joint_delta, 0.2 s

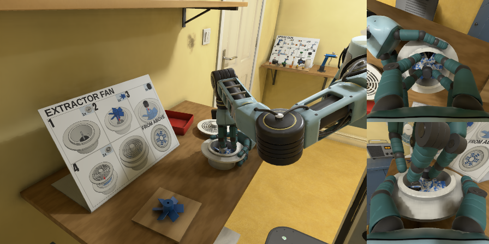R joints 8 0 -52 87 -111 18 -153, 404 224 43, 38 92 -11, 92 -39 1, 112, tips 20 -68 130, 19 70 129, -19 70 130, -19 -70 129. L joints 56 59 -60 114 -96 102 157, 391 234 86, -18 -5 -98, -28 96 0, 23, tips 19 20 131, 19 -20 131, -19 -18 132, -19 16 130. Torso joints 725. Base. Camera 162 936 520, 45 -77 -45, -85 -52 2

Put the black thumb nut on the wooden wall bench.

R501500499494505498497500t498501500i500500500m500501500r500500500 L496505511498512490570501t500500500m500515494r500482492 B500500500
